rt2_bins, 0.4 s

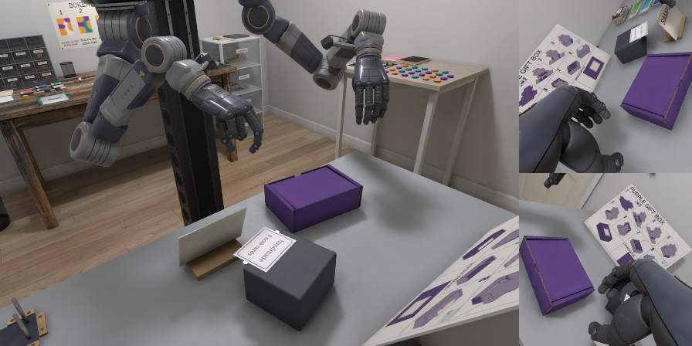R 474 -134 179, 16 9 -98, 86 47 18, 40, tips 15 19 124, 24 74 126, 6 74 125, -10 40 66, -22 40 59. L 528 179 178, 10 -10 -99, -70 70 -14, 50, tips 15 -14 124, 21 -79 125, 4 -79 125, -12 -80 121, -28 -82 109. Base. Camera 1013 -469 473, -71 50 -50, 59 80 -5

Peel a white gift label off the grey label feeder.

0 185 81 139 139 107 118 149 128 128 128 128 128 128 128 128 128 128 128 128 128 128 128 128 128 128 128 128 128 122 128 128 128 128 128 128 128 128 128 128 128 128 128 128 128 128 128 128
